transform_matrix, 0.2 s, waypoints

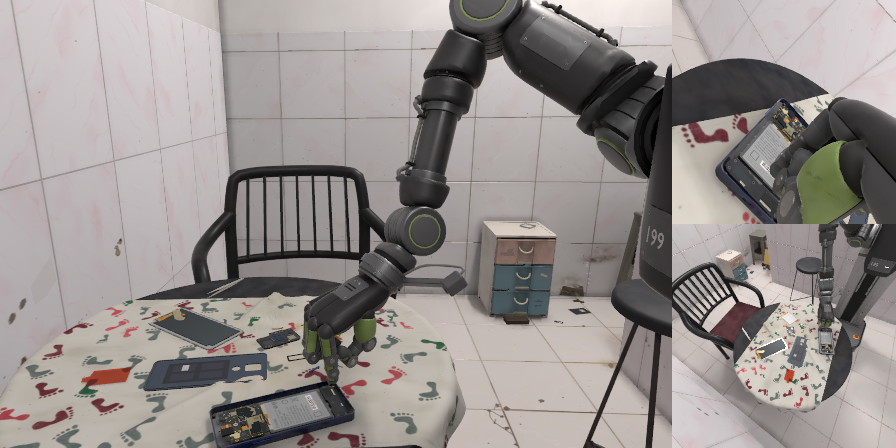R 438 -107 43, 12 8 -99, 84 53 14, 0, tips 22 46 75, 21 54 110, 6 50 70, -12 46 64, -27 44 58. Camera 399 429 383, 6 -96 -26, -100 -6 -1
matrix: -0.532 0.838 0.121 0.438 0.847 0.526 0.076 -0.107 0.000 0.143 -0.990 0.043; gripper: 0.000; thumb: 0.022 0.046 0.075; index: 0.021 0.054 0.110; middle: 0.006 0.050 0.070; ring: -0.012 0.046 0.064; little: -0.027 0.044 0.058

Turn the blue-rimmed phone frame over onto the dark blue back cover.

matrix: -0.531 0.839 0.120 0.439 0.847 0.526 0.076 -0.107 0.000 0.142 -0.990 0.052; thumb: 0.023 0.047 0.076; index: 0.020 0.053 0.110; middle: 0.006 0.050 0.071; little: -0.027 0.043 0.058
